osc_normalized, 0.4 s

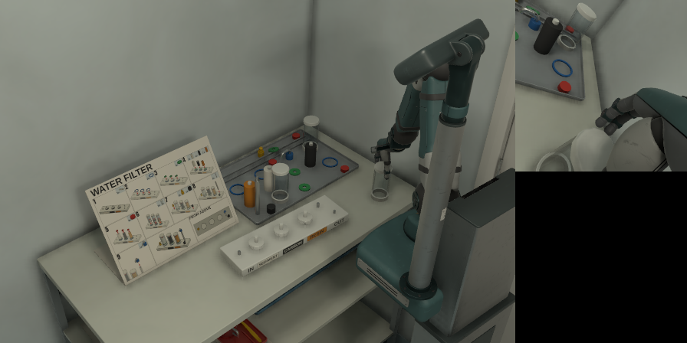R 427 -203 123, -2 0 -100, 87 -50 -2, 74, tips 15 1 125, 24 90 125, 6 90 125. Base. Camera -696 1084 1378, 65 -46 -61, -58 -81 -1

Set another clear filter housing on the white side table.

[0.037, 0.042, 0.118, 0.010, 0.010, 0.043, -0.50, 0.000, 0.007, 0.000, 0.000, 0.000, 0.000, 0.000, -0.006, 0.001, 0.000, 0.000, 0.000]
